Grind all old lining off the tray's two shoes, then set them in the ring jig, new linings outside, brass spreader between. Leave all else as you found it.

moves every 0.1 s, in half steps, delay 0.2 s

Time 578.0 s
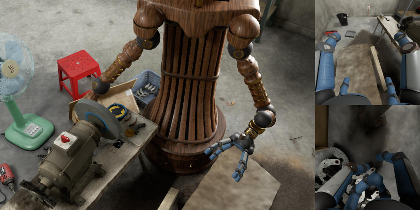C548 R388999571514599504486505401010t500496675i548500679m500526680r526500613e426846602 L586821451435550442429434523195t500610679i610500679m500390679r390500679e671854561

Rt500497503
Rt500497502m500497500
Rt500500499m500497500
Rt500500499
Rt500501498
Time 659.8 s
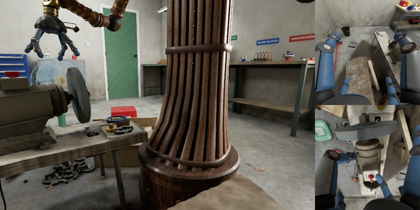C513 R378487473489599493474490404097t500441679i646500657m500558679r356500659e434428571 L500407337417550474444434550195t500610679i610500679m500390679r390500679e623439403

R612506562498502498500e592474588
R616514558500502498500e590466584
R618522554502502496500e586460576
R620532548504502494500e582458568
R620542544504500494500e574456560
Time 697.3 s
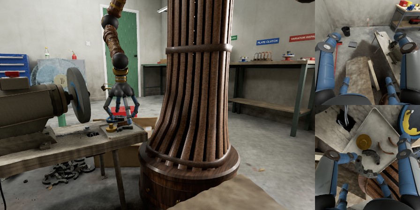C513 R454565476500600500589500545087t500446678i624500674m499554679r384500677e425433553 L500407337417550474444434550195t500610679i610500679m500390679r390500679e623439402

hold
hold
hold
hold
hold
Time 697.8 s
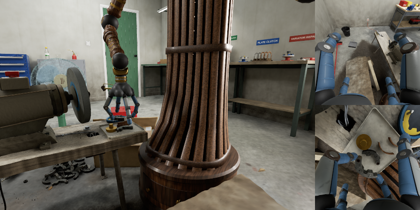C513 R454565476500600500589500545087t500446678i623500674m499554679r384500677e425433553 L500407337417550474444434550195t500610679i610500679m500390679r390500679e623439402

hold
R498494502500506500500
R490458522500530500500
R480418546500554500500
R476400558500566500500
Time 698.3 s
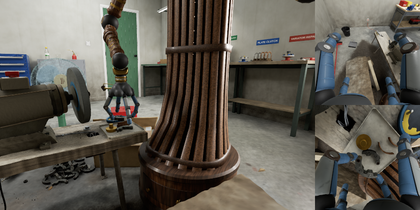C513 R453563477500600500591500541087t500446678i623500674m499554679r384500677e426431557 L500407337417550474444434550195t500610679i610500679m500390679r390500679e623439402

R476400558500570500500
R476400556502570500500
R476400556502568500500
R476402552502568500500e566448592
R474406546500570500500e574454580
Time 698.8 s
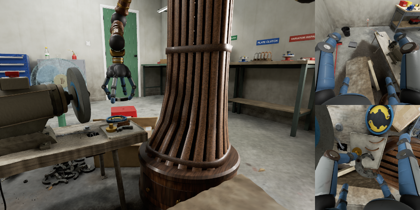C513 R447536493500600500598500479087t500446678i623500675m499554679r384500677e440419586 L500407337417550474445434550195t500610679i610500679m500390679r390500679e623439402

R468414532500570502500
R464424518500568502500
R460434500500568504500
R456444488498568506500
R452454476498568506500
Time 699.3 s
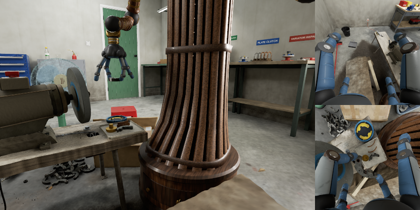C513 R438512502499600499565500424087t500446678i623500675m500554679r384500677e461414599 L500407337417550474444434550195t500610679i610500679m500390679r390500679e623439402

R450460466496568506500
R450462458496568506500
R448466456496566506500
R446474456494562506500
R450484458494552506500
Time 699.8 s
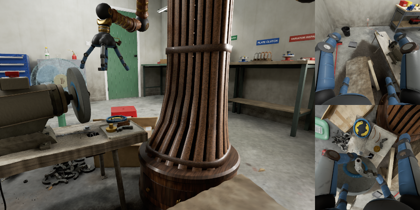C513 R425500495493600498505498400087t500446678i623500675m500554679r384500677e476431586 L500407337417550474444434550195t500610679i610500679m500390679r390500679e623439402

R460498466498532504500
R470512474500514502500
R476522478e490506486
R480522482500500502500e490502494
R488514488
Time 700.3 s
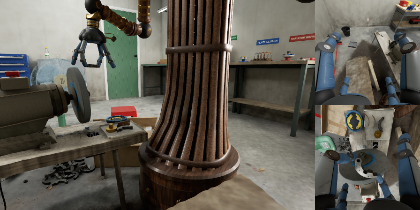C513 R413499486490599498472495404087t500446678i623500675m500554679r384500677e477440572 L500407337417550474444434550195t500610679i610500679m500390679r390500679e623439402

hold
hold
R502500498
hold
hold
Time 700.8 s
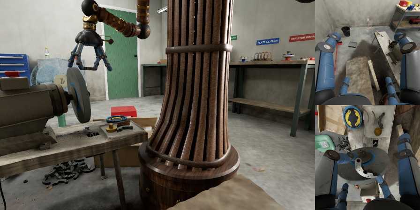C513 R411501485490599497472495404087t500446678i623500675m500554679r384500677e476441571 L500407337417550474444434550195t500610679i610500679m500390679r390500679e623439402

hold
hold
hold
hold
hold
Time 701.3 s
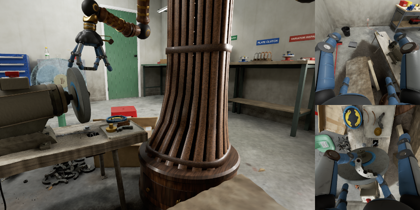C513 R411501485490599497473495404087t500446678i623500675m500554679r384500677e476441571 L500407337417550474444434550195t500610679i610500679m500390679r390500679e623439402

hold
hold
hold
hold
hold
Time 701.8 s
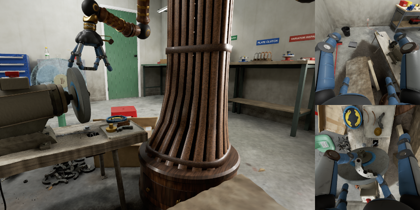C513 R411501485490599497473495404087t500446678i623500675m500554679r384500677e476441571 L500407337417550474444434550195t500610679i610500679m500390679r390500679e623439402

hold
hold
hold
hold
hold
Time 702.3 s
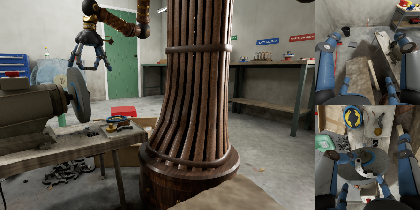C513 R411501485490599497473495404087t500446678i623500675m500554679r384500677e476441571 L500407337417550474444434550195t500610679i610500679m500390679r390500679e623439402

hold
hold
hold
hold
hold
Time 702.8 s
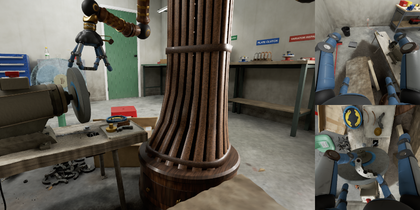C513 R411501485490599497473495404087t500446678i623500675m500554679r384500677e476441571 L500407337417550474444434550195t500610679i610500679m500390679r390500679e623439402

hold
hold
hold
hold
hold
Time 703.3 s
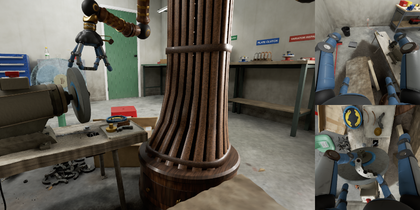C513 R411501485490599497473495404087t500446678i623500675m500554679r384500677e476441571 L500407337417550474444434550195t500610679i610500679m500390679r390500679e623439402

hold
hold
hold
hold
hold
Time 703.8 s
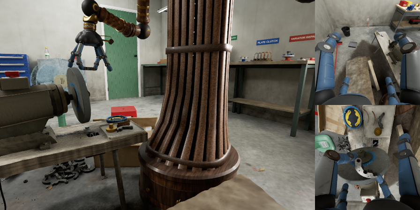C513 R411501485490599497473495404087t500446678i623500675m500554679r384500677e476441571 L500407337417550474444434550195t500610679i610500679m500390679r390500679e623439402

hold
hold
hold
hold
hold
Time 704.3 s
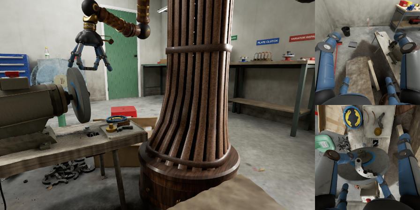C513 R411501485490599497473495404087t500446678i623500675m500554679r384500677e476441571 L500407337417550474444434550195t500610679i610500679m500390679r390500679e623439402

hold
hold
hold
hold
hold
